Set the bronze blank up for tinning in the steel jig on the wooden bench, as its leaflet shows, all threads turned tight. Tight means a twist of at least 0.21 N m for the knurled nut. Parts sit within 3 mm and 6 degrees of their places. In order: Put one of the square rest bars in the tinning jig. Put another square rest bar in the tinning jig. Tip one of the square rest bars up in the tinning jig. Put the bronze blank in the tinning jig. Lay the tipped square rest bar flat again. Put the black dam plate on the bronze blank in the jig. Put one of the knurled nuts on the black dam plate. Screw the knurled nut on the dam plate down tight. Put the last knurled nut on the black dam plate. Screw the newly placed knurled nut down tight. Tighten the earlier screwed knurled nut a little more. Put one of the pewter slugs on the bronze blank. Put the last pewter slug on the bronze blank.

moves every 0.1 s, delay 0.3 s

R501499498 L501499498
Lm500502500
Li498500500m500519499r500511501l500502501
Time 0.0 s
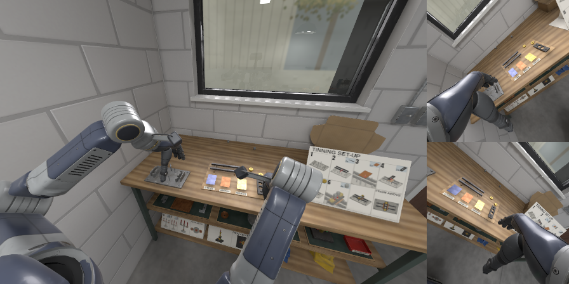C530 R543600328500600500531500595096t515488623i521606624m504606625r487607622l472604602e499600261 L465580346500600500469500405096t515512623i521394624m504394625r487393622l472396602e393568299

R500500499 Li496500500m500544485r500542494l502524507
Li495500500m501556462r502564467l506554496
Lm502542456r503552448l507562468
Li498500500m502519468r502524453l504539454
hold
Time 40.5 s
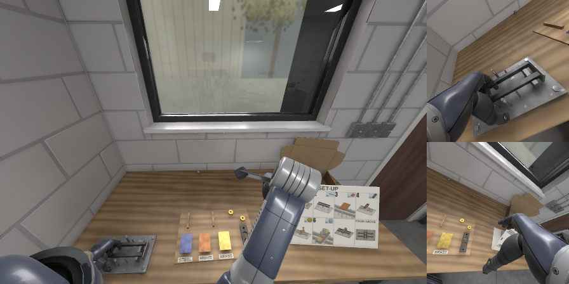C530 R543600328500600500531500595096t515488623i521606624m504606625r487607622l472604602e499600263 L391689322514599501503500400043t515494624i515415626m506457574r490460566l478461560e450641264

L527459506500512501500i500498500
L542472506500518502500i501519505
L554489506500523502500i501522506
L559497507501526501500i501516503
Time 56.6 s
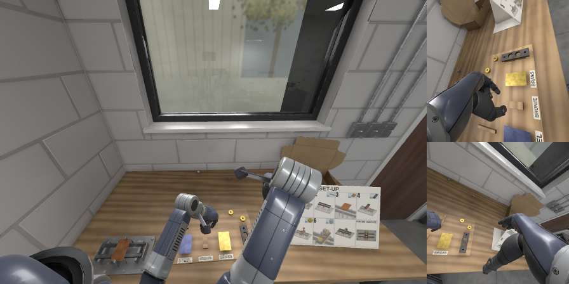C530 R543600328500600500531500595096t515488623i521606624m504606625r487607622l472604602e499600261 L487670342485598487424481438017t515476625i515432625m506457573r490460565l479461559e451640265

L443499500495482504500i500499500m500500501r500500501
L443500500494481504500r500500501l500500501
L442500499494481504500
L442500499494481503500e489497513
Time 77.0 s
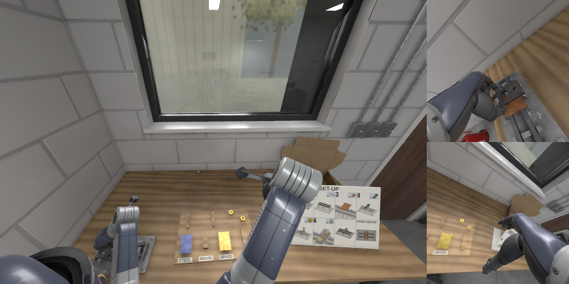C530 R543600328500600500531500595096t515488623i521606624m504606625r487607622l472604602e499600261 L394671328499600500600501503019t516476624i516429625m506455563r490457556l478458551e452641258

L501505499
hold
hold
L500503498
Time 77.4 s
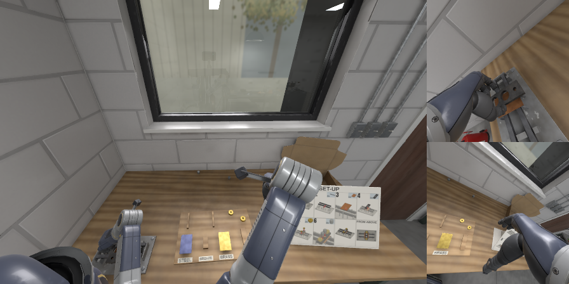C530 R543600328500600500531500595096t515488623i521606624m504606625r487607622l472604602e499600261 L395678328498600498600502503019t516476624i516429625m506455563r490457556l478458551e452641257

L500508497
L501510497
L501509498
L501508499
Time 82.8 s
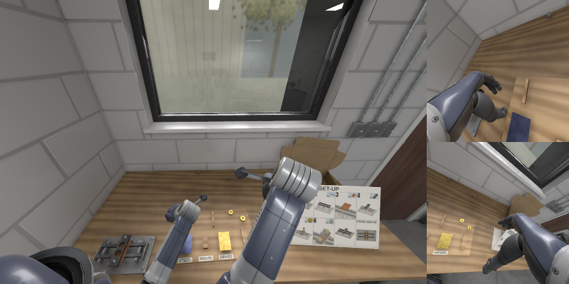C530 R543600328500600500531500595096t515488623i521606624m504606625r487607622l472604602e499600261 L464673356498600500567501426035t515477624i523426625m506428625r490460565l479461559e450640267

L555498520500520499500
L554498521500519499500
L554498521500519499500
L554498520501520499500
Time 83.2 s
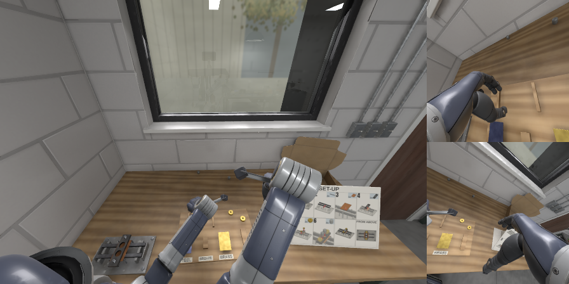C530 R543600328500600500531500595096t515488623i521606624m504606625r487607622l472604602e499600261 L488672365498600500541501409039t515480624i523426626m506426625r490460566l479461560e452636281

L552497519501519499500
L547497517500517499500
L534498512500512499500
L521499507501508499500
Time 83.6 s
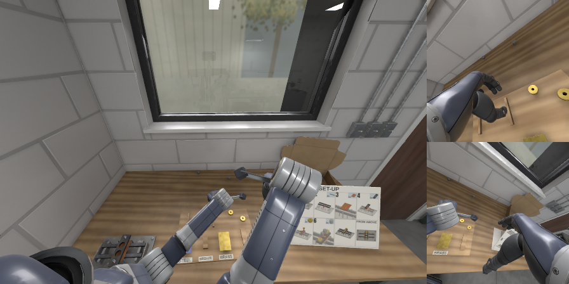C530 R543600328500600500531500595096t515488623i521606624m504606625r487607622l472604602e499600261 L512672374499600501512501401039t515480624i523426626m506426625r490460566l478461560e459629295

L509499503
hold
hold
hold
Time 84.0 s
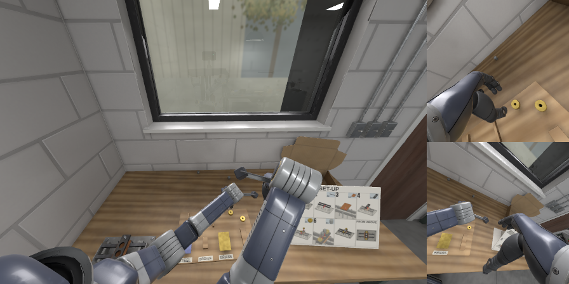C530 R543600327500600500531500595096t515488623i521606624m504606625r487607622l472604602e498600261 L525672379499600501496501400039t515480624i523426626m506426625r490460566l478461560e464625300

hold
hold
L501515497
L500532495e500502498
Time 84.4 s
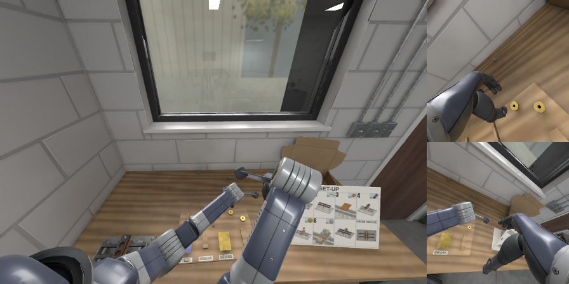C530 R543600328500600500531500595096t515488623i521606624m504606625r487607622l472604602e499600261 L525672379500600501496501400039t515480624i523426626m506426625r490460566l478461560e464625300

L500541495
L500542496
L500534496
L500521498
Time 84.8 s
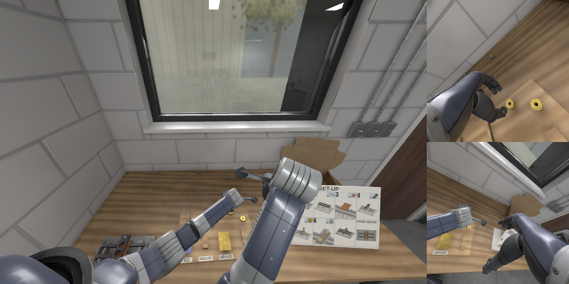C530 R543600328500600500531500595096t515488623i521606624m504606625r487607622l472604602e499600261 L525683379500600501496501400039t515480624i523426626m506426625r490460566l478461560e464626300

L500509499
hold
hold
hold
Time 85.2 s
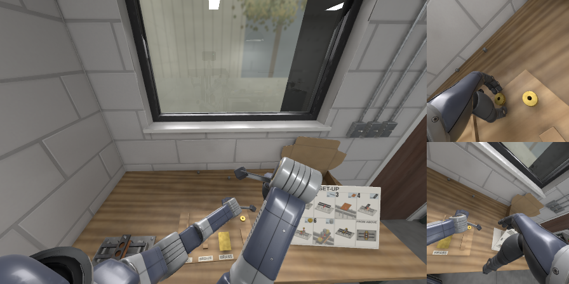C530 R543600328500600500531500595096t515488623i521606624m504606625r487607622l472604602e499600261 L525694378500600501496501400039t515480624i523426626m506426625r490460566l478461560e466626299

hold
Lt500495500i500506500m500505500
hold
Lt500495500i500506500m500505500
Lt500496500i500506500m500505500
Lt500496500i500506500m500505500
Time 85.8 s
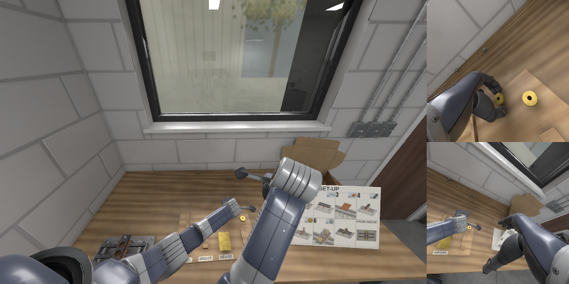C530 R543600328500600500531500595096t515488623i521606624m504606625r487607622l472604602e499600261 L525694378500600501496501400032t515477624i523430626m506430625r490460566l478461560e466626299

Lt500496500i500506500m500505500
Lt500499499i500502499m500501499
Lt500495499i500503499m500501499r500500498l500500498
Li500502499r500500497l501500497
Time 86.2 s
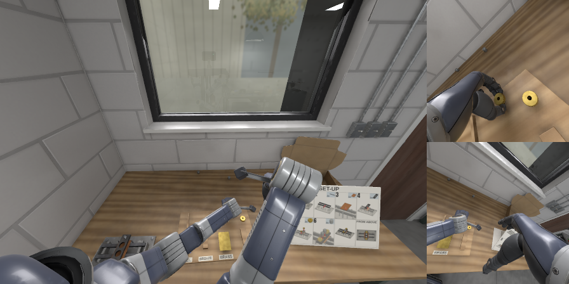C530 R543600328500600500531500595096t515488623i521606624m504606625r487607622l472604602e499600261 L525694378500600501496501400025t515474625i524435626m506434626r490460566l478461560e466626299

Lt500493499i500503499m500503499
Lt501494499i499504499r500500497l501499498
hold
hold
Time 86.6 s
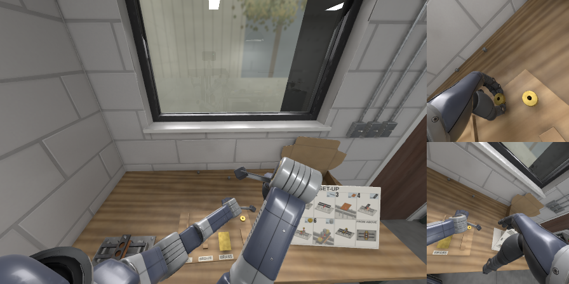C530 R543600328500600500531500595096t515488623i521606624m504606625r487607622l472604602e499600261 L525694378500600501496501400024t515474624i524436626m506434625r490460564l479461557e466626299

L500483499t501491498i499506499m500504499r500499498l500500498
L500466498t501489498m500505499r500500497
L496452497500498499500l500500498
L489448496500494500500t501489497i499506498r500499497l500499498
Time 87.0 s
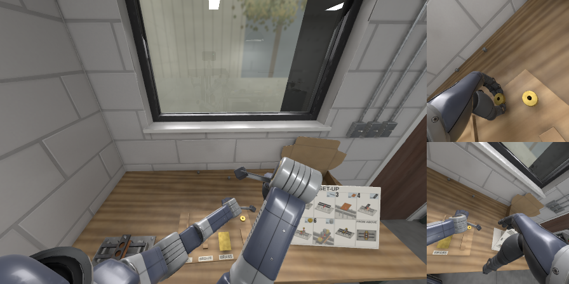C530 R543600328500600500531500595096t515488623i521606624m504606625r487607622l472604602e499600261 L525692378500600501496501400024t515474624i524436626m506434625r490460562l479460556e465626298

L472462491500485500500r500499498l500499498
L454480485500476500500e484510486
L445492483499471500500m500505498r500499498l500499498
L443498483499470500500
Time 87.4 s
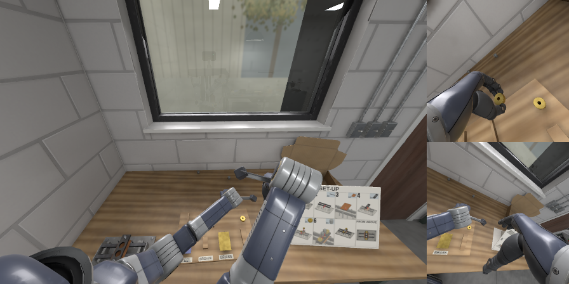C530 R543600327500600500531500595096t515488623i521606624m504606625r487607622l472604602e499600261 L519672376500600502507501400023t515473624i524436626m506435626r490459558l478459553e461628296

L442501483499470501500
L442500483500469501500r499499499
L443500482500469501500
L443500482499469501500
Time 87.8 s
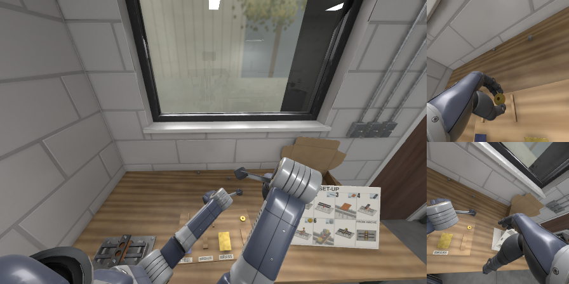C530 R543600328500600500531500595096t515488623i521606624m504606625r487607622l472604602e499600261 L497671370501600501544501410023t515473624i524436626m506435625r490458556l478458551e456633289

L442500483499469501500
L442500483500469500500
L442500482500469500500
L443500482499469501500
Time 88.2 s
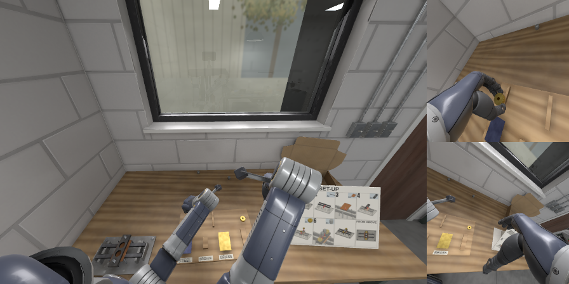C530 R543600328500600500531500595096t515488623i521606624m504606625r487607622l472604602e499600261 L469671362500600500583500445023t515473624i524436626m506435625r490457556l478458551e452637280

L443500483499470501500
L443500483500470501500e491499502
L443500482500469501500
L443500482500469501500
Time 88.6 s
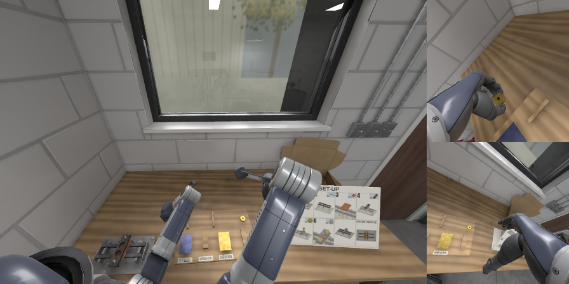C530 R543600328500600500531500595096t515488623i521606624m504606625r487607622l472604602e499600261 L443671355500600500599500488023t515473624i524436626m506435625r490457556l478458551e450638277

L444499482499470500500
L444499483499471500500
L446499484500472501500
L451499484500474501500
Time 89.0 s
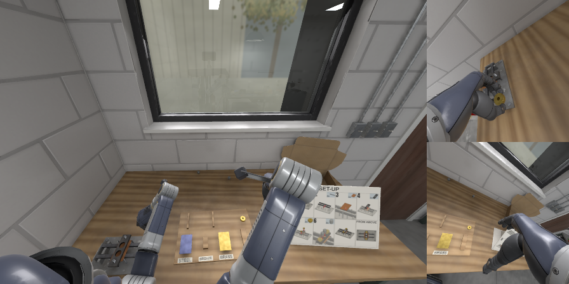C530 R543600328500600500531500595096t515488623i521606624m504606625r487607622l472604602e499600261 L418671347500600500594500535023t515473624i524436626m506435625r490457556l478458551e446636280

L465499488500481500500
L479499492500488500500t502489498r500499500
L491498496500494501500
L498498498
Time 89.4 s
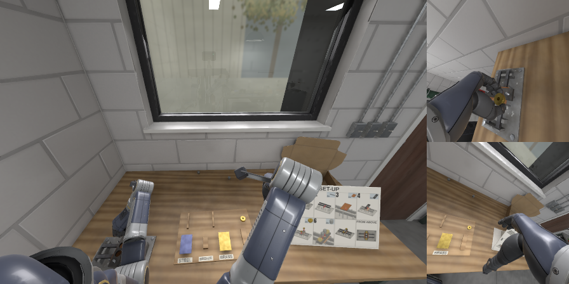C530 R543600328500600500531500595096t515488623i521606624m504606625r487607622l472604602e499600261 L398672341500600499576500565023t515473624i524436626m506435625r490457556l478458551e442634285

hold
hold
L501506498
L501513498
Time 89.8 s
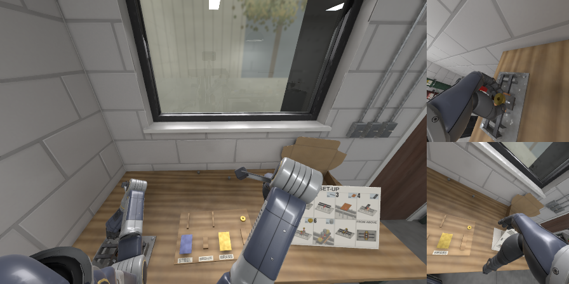C530 R543600328500600500531500595096t515488623i521606624m504606625r487607622l472604602e499600261 L394671340500600499570501571023t516473624i524436626m506435625r490457556l478458551e440633287

L501513498
L501508498500500501500
L500503499
L500500499
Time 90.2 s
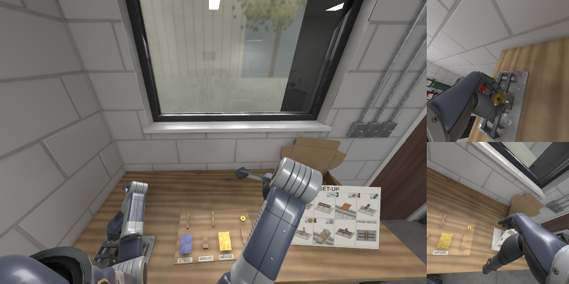C530 R543600328500600500531500595096t515488623i521606624m504606625r487607622l472604602e499600261 L394676340500600499571501571023t516473624i524436626m506435625r490457556l478458551e441633286

hold
hold
L501503498
L501507498500500499500
L500508499
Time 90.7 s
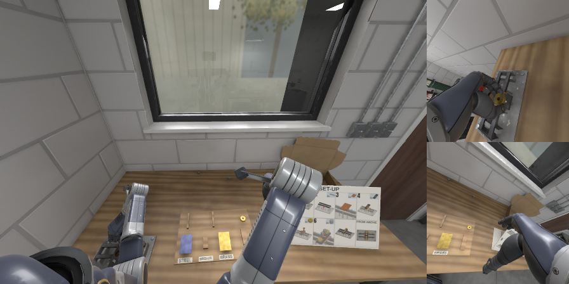C530 R543600328500600500531500595096t515488623i521606624m504606625r487607622l472604602e499600261 L394677340499600499571502571023t516473624i524436626m506435625r490457556l478458551e441633286

L500506499501500500500
hold
L501500499
hold
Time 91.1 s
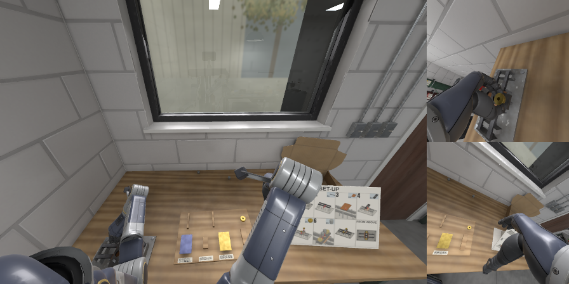C530 R543600328500600500531500595096t515488623i521606624m504606625r487607622l472604602e499600261 L394680340500600499571501571023t516473624i524436626m506435625r490457556l478458551e441633286

hold
L501499499500508500500
L501499499500517500500
L501500500500528500500
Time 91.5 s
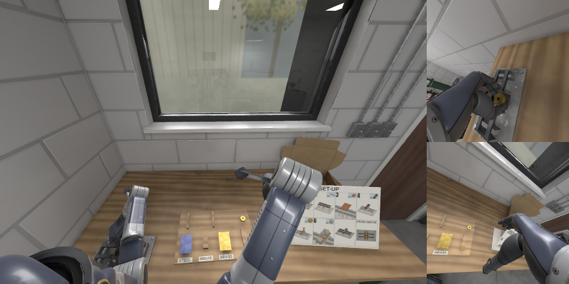C530 R543600328500600500531500595096t515488623i521606624m504606625r487607622l472604602e499600261 L394681340499600499571501571023t516473624i524436626m506435625r490457556l478458551e441633286

L501500500500538501500
L501499499500546501500
L501500499500550500500
L501500499501551500500
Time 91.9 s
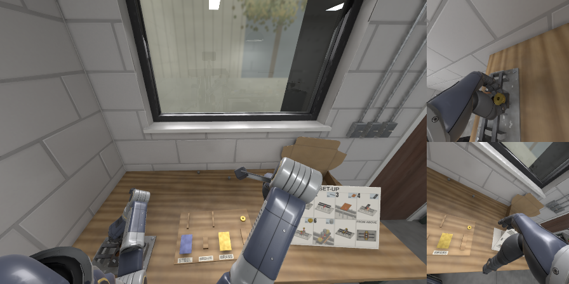C530 R543600328500600500531500595096t515488623i521606624m504606625r487607622l472604602e499600261 L394681340499600499593501537023t516473625i524436626m506435625r490457556l478458551e444638275

L502499499501550500500
L502500499500546501500
L501500498500543501500
L501500498501541500500t500489497
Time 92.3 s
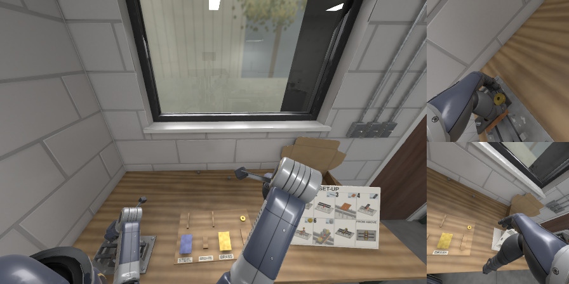C530 R543600328500600500531500595096t515488623i521606624m504606625r487607622l472604602e499600261 L394681340500600500593500462023t516473625i524436626m506435625r490457556l478458551e451641259

L500500498501541500500
L500499498500541500500
L500500498500544500500
L500500499500548500500e472497517
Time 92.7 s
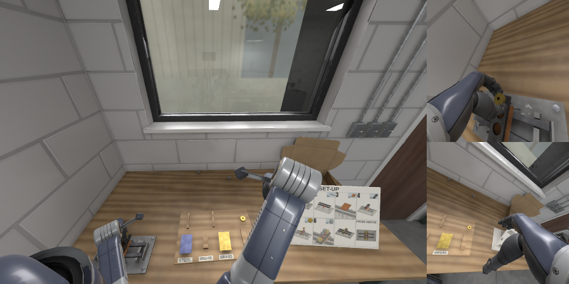C530 R543600328500600500531500595096t515488623i521606624m504606625r487607622l472604602e499600261 L394681340500600501551501414023t516473624i524436626m506435625r490457556l478458551e453641256

L500500499500551500500
L500500498500553500500
L500499499500554500500t499489497m500504499
L500500499500554500500
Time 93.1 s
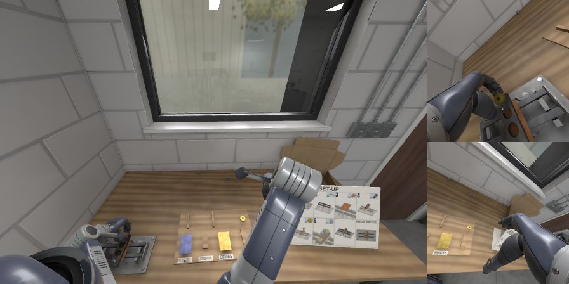C530 R543600328500600500531500595096t515488623i521606624m504606625r487607622l472604602e499600261 L394681340500600501483501401023t516473624i524436626m506435625r490457556l478458551e442640264

L500500499500554500500
L500499499499554500500
L500499499499554500500
L500500500499554500500
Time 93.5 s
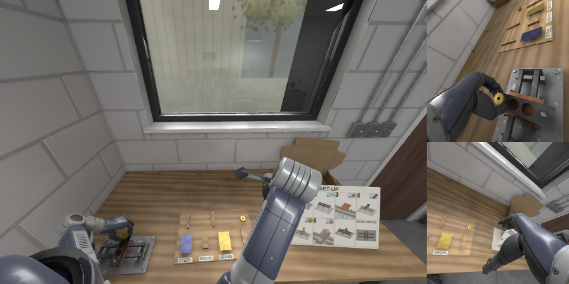C530 R543600328500600500531500595096t515488623i521606624m504606625r487607622l472604602e499600261 L394681340501600502416501445023t517473624i524436626m506435625r490457556l478458551e423631275

L500499499499549500500t498489498
L500499499499539501500
L500499499500525501500
L500499499500511501500
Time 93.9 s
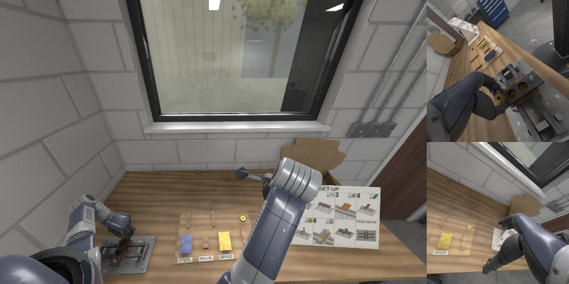C530 R543600328500600500531500595096t515488623i521606624m504606625r487607622l472604602e499600261 L394681340502600500402502521023t517473624i524435626m506435625r490457556l478458551e412617290

hold
hold
hold
L500499499499499501500t499495499i499504499m500502499
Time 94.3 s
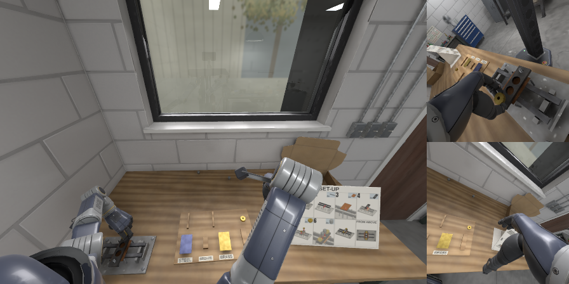C530 R543600328500600500531500595096t515488623i521606624m504606625r487607622l472604602e499600261 L394681340502600500409501542023t516472624i524435626m506435625r490457556l478458551e411614294

L500499499499496501500t501500500i500501500m500501500
L500499498499487501500t500502500i500499500m500499500
L500498498499475501500t500503500i500497500m500497500
L500499498499461501500t500504500i500496500m500496500
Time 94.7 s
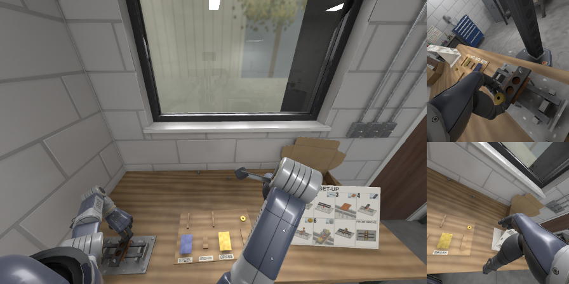C530 R543600328500600500531500595096t515488623i521606624m504606625r487607622l472604602e499600261 L394681340501600500408501539024t516473625i524434626m506434626r490457556l478458551e411614294

L500499498500451500500t500504500i500494500m500495500r500501502l500501501
L501499497500447500500m500497500r500500504l501503503e523532464
L501499497500446500500t499501500i499498500r500501504l500501504
L502499498500445500500i499501500r500503504l500501503
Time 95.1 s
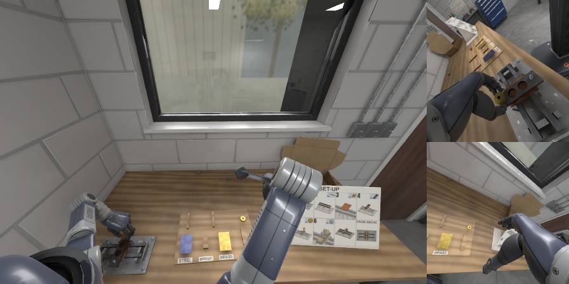C530 R544600328500600500531500595096t515488623i521606624m504606625r487607622l472604602e500600261 L394681340501600500401501485032t516477625i524430626m506430626r490457556l478458551e415624283

L501499499500445501500r500503504l500499504
L501499499500446501500r500501504l501501504
L501499499501447501500r500499503l501501504
L501499499501449501500r500500502
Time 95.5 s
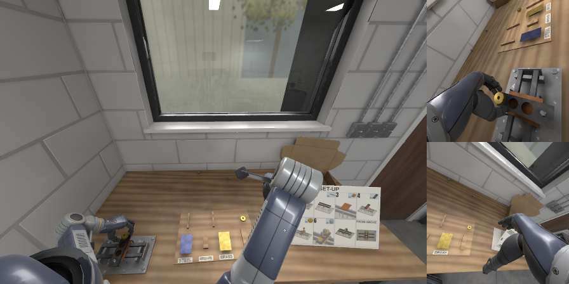C530 R544600328500600500531500595096t515488623i521606624m504606625r487607622l472604602e499600261 L394681340501600500445500416035t515478625i523428626m506428626r490460562l478460555e432636269

L501499499500452501500r500500502
L501499500500455501500
L502499500500458501500
L502500501500460501500
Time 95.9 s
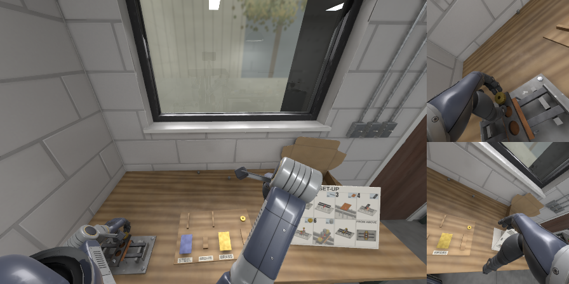C530 R543600328500600500531500595096t515488623i521606624m504606625r487607622l472604602e499600261 L394681339500600500521500402034t515478625i523429626m506428626r490460565l479461559e450641259

L502500501500460500500
L501500500500460500500
L501499501500458501500
L501499501500454501500
